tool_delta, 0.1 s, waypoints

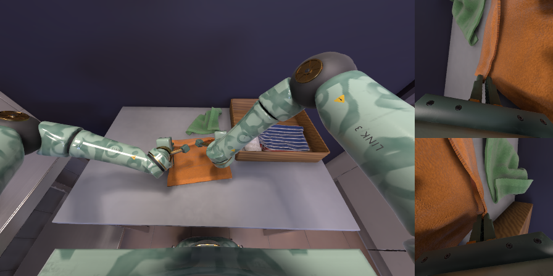R 67 512 388, 12 65 75, -7 -75 66, 3. L -162 513 353, -3 66 75, 6 75 -66, 8. Base. Head 0 52. Camera 1337, 0 79 62, 100 0 0

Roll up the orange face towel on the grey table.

R500500500500500500498 L500499499500500500512 B500501500 E501500
